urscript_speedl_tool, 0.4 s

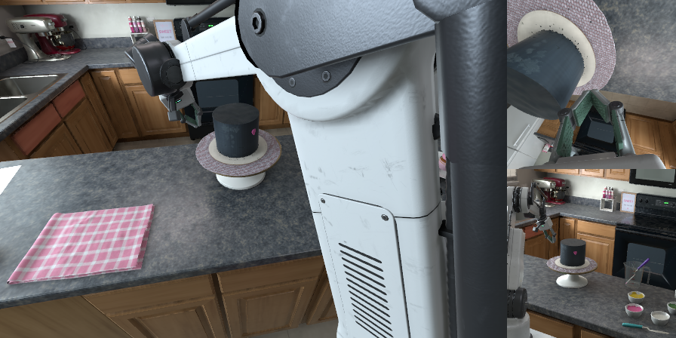R -185 363 659, 21 89 40, -91 33 -25, 0. Base. Camera 614, 0 65 76, 100 0 0

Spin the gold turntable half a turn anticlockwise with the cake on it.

speedl(in_tool([0.045, 0.044, 0.161, -0.02, -0.02, 0.10]), a=5)
rq_move(255)
set_base([0.000, 0.000, 0.000])
